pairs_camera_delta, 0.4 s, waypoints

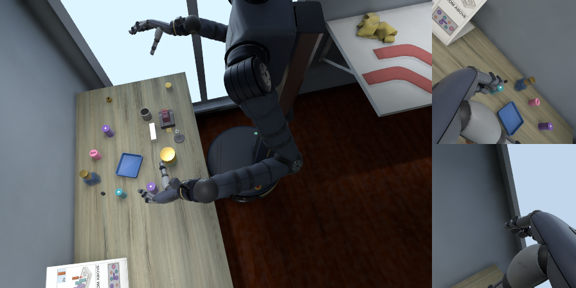R -307 -425 1066, -70 67 24, -70 -71 -9, 96, tips 15 -12 123, 21 106 124, 4 106 125, -13 107 122, -28 104 102. L -216 115 863, -60 -51 62, 59 -80 -8, 96, tips 15 12 123, 21 -106 124, 4 -106 125, -13 -107 122, -28 -104 102. Base. Camera 1107, -3 -43 -90

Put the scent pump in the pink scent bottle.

R: position x=+3 y=+44 z=+93 | L: position x=+3 y=+45 z=+94 | base forward=+0 left=+0 turn_left=+0.0
